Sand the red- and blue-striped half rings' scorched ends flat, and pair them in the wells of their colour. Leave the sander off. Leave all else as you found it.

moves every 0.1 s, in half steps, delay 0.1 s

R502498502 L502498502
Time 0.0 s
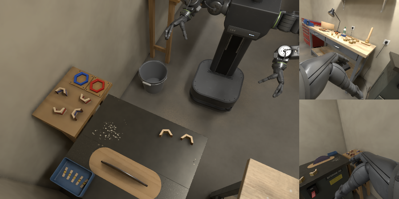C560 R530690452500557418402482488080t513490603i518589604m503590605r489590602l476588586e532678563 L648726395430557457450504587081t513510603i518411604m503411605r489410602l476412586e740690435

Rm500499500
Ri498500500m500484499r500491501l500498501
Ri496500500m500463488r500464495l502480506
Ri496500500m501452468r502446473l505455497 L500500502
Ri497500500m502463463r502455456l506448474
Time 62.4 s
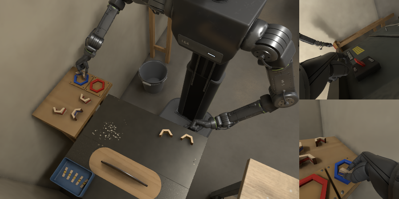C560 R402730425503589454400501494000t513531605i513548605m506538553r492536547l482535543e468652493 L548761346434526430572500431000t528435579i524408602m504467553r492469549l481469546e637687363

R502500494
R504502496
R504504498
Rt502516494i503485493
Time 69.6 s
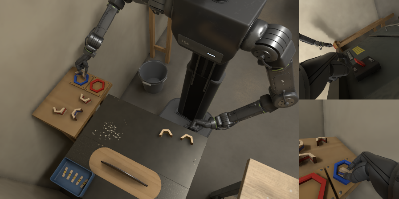C560 R402729426503590457400499490000t514532604i514548605m506538553r492536547l482535543e468651493 L548761346434526430572500431000t528435579i524408602m504467553r492469549l481469546e637687363

R501500492
R506502494
R508502497
R506502504t500515494
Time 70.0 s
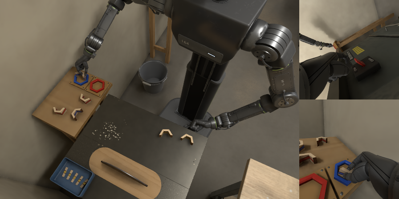C560 R402729425503590457400498491000t514532605i514548605m506538553r492536547l482535543e468652493 L548761346434526430572500431000t528435579i524408602m504467553r492469549l481469546e637687363

R502500506
R498500504t500510496i502489496m500500499
R496500500t500508497i501492497
R498502496
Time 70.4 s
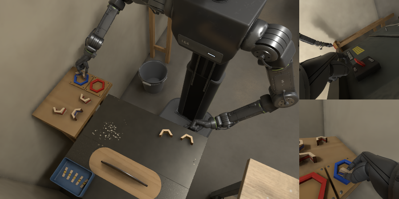C560 R402730426503590457400498491000t513531604i514548605m506538553r492536547l482535543e468652493 L548761346434526430572500431000t528435579i524408602m504467553r492469549l481469546e637687363

R500502494t501507498i501494498
R502504498m500499501r500500501l500500501
Rt500509497i501493498
R502504502t500511497i501492497
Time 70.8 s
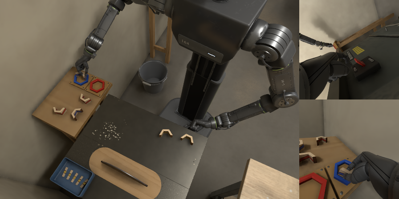C560 R402730425503590457400498491000t513530605i514548605m506538553r492536547l482535543e468652493 L548761346434526430572500431000t528435579i524408602m504467553r492469549l481469546e637687363

Rt501512496i502490496r499500499
Rt501510497i502491497m500501500l500500499
Rt501511496i502489496
Rt501513496i501488496
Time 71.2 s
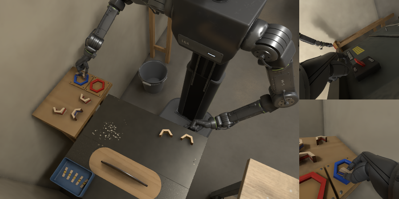C560 R402731426503590457400498491000t513531604i514548605m506538553r491536547l482535543e468652493 L548761346434526430572500431000t528435579i524408602m504467553r492469549l481469546e637687363

Rt501514495i502486495
Rt501515494i502485493
R502500498
hold
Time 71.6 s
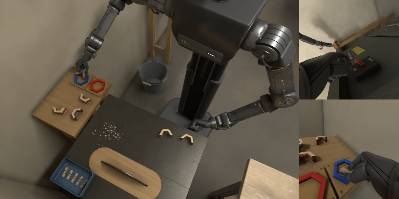C560 R402731426503590457400498491000t513532604i513548605m506538553r491536547l482535543e468652493 L548761346434526430572500431000t528435579i524408602m504467553r492469549l481469546e637687363

Ri503485494
hold
R502496498
R502490498
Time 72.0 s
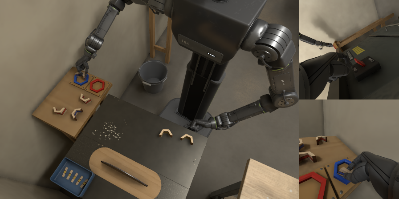C560 R402731426503590457400498491000t513532604i514548605m506538553r491536547l482535543e468652493 L548761346434526430572500431000t528435579i524408602m504467553r492469549l481469546e637687363

R502484500
R502480500t501510497i501489496m500500499
R502482500t500507498i500491497
R502488500t501506499i500493498
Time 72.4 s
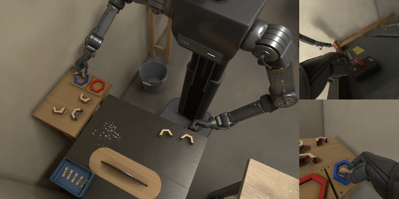C560 R402728426503590457400498491000t513532604i514548605m506538553r491536547l482535543e468651493 L548761346434526430572500431000t528435579i524408602m504467553r492469549l481469546e637687363

Rt501507498m500499501r500500501l500500501
hold
hold
hold
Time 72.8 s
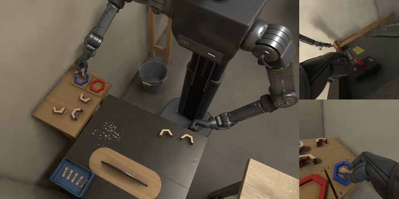C560 R402728426503590457400498491000t513532605i513549606m506537553r491536548l481535543e468650494 L548761346434526430572500431000t528435579i524408602m504467553r492469549l481469546e637687363

hold
hold
hold
R502502500498500502500
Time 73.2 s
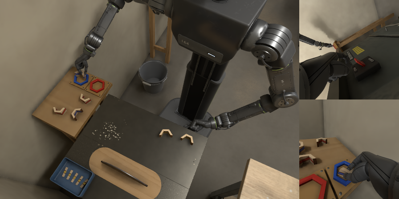C560 R402728426503590457400498491000t513532605i513549606m506537553r491536548l481535544e468650494 L548761346434526430572500431000t528435579i524408602m504467553r492469549l481469546e637687363

R502506500
R504506502
R504506504500500502500
R500504502500500502500
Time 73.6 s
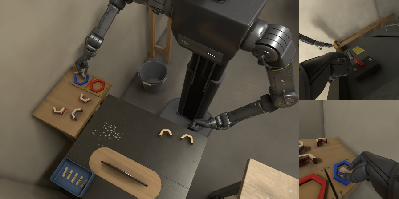C560 R402728426502590456400498491000t513532605i513549606m506537553r491536548l481535544e469651494 L548761346434526430572500431000t528435579i524408602m504467553r492469549l481469546e637687363

R496502498
R498502494
R499500492
R506502494
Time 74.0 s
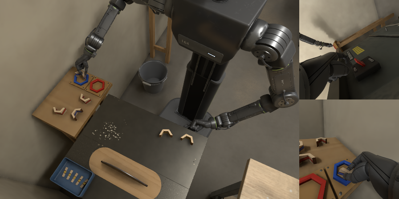C560 R402729426501590456401497491000t513531605i513548605m506537553r491536548l481535544e469652493 L548761346434526430572500431000t528435579i524408602m504467553r492469549l481469546e637687363

R508502499
R506502504
R502502506
R498500504
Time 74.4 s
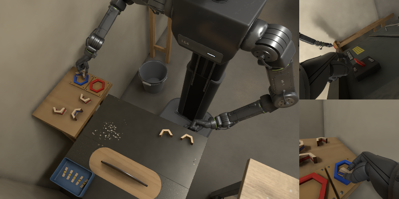C560 R402730425501590456400497491000t513531605i513548605m506537553r491536548l481535544e470653493 L548761346434526430572500431000t528435579i524408602m504467553r492469549l481469546e637687363

R496502500
R498500496
R500502494
R502502496
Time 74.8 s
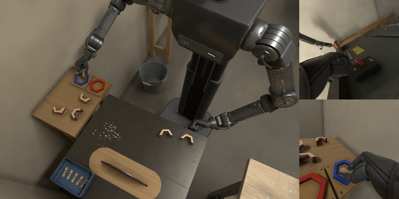C560 R402730426501590456400497491000t513531605i513548605m506537553r491536548l481535544e469653493 L548761346434526430572500431000t528435579i524408602m504467553r492469549l481469546e637687363

R502504500
hold
hold
hold
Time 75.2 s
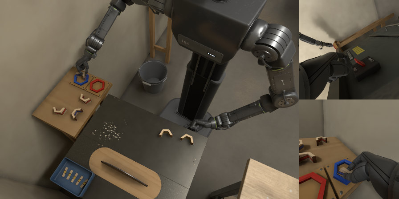C560 R402731426501590456400497491000t513531605i513548605m506537553r491536548l481535544e469654493 L548761346434526430572500431000t528435579i524408602m504467553r492469549l481469546e637687363

hold
hold
hold
R502492500
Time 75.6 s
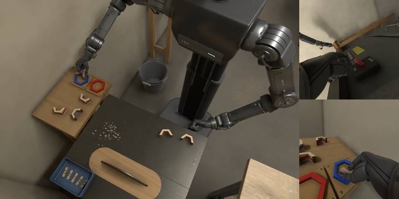C560 R402731426501590456400497491000t513531605i513548605m506537553r491536548l481535544e469654493 L548761346434526430572500431000t528435579i524408602m504467553r492469549l481469546e637687363

R502486500
R502480500
R502482502
R502486500
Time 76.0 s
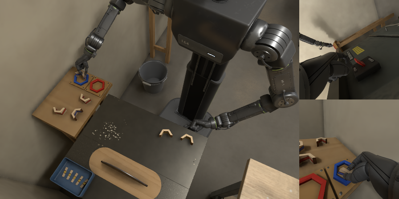C560 R402729426501590456400497491000t513531605i513548605m506537553r491536548l481535544e469653494 L548761346434526430572500431000t528435579i524408602m504467553r492469549l481469546e637687363

R502492500
hold
hold
hold
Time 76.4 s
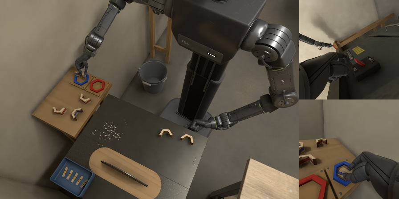C560 R402727426501590456400497491000t513531605i513548605m506537553r491536548l481535544e469651494 L548761346434526430572500431000t528435579i524408602m504467553r492469549l481469546e637687363

hold
hold
hold
hold
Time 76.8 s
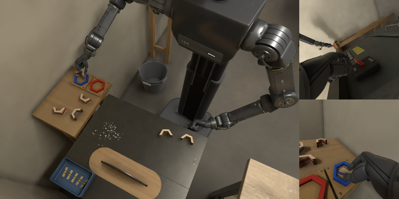C560 R402727426501590456400497491000t513531605i513548605m506537553r491536548l481535544e469651494 L548761346434526430572500431000t528435579i524408602m504467553r492469549l481469546e637687363

hold
hold
hold
Rt499507498m500500501
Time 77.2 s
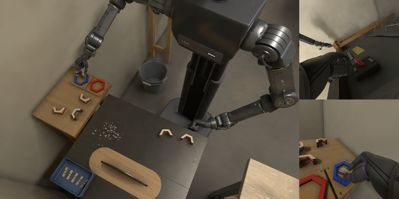C560 R402727426501590456400497491000t513531605i513548605m506537553r491536548l481535544e469651494 L548761346434526430572500431000t528435579i524408602m504467553r492469549l481469546e637687363

hold
hold
hold
hold
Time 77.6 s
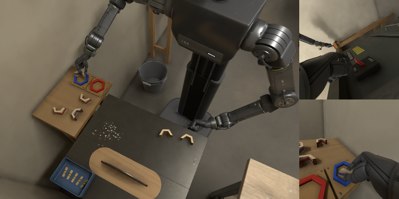C560 R402727426501590456400497491000t512531605i513548605m506537554r491536548l481535544e469651494 L548761346434526430572500431000t528435579i524408602m504467553r492469549l481469546e637687363

hold
hold
Rt502507498
hold
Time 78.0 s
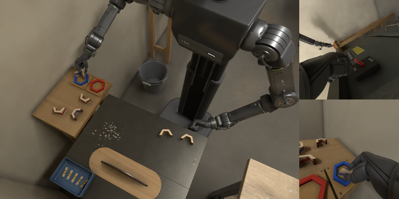C560 R402727426501590456400497491000t512531605i513548605m506537554r491536548l481535544e469651494 L548761346434526430572500431000t528435579i524408602m504467553r492469549l481469546e637687363

hold
hold
hold
hold
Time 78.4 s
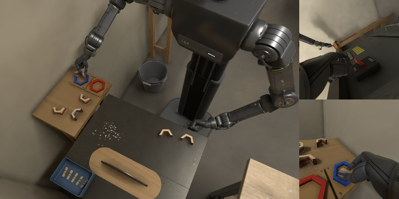C560 R402727426501590456400497491000t512531605i513548605m506537554r491536548l481535544e469651494 L548761346434526430572500431000t528435579i524408602m504467553r492469549l481469546e637687363

hold
hold
hold
hold
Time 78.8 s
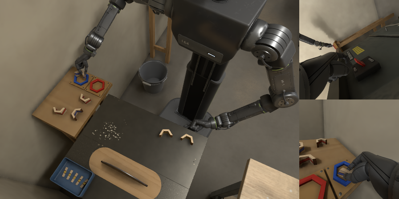C560 R402727426501590456400497491000t512531605i513548605m506537554r491536548l481535544e469651494 L548761346434526430572500431000t528435579i524408602m504467553r492469549l481469546e637687363

hold
hold
hold
hold
